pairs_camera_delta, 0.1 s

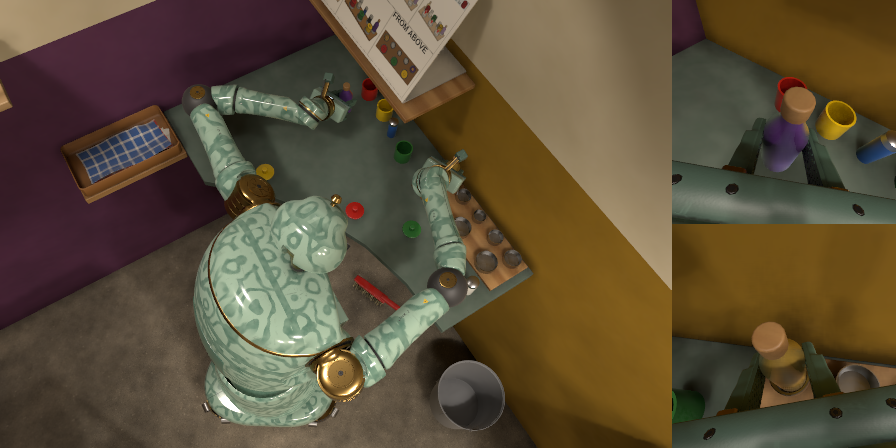R 335 -159 1601, 45 -25 86, 78 58 -24, 39. L 30 -375 1655, 49 -37 79, 78 59 -21, 40. Base. Camera 1451, 3 -41 -91

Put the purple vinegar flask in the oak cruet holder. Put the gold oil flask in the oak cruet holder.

R: position x=+0 y=-1 z=+0 grip=+11 | L: position x=+0 y=+0 z=-1 rotation rx=+0.1 ry=+0.0 rz=+0.0 grip=-6 | base forward=+0 left=+0 turn_left=+0.0
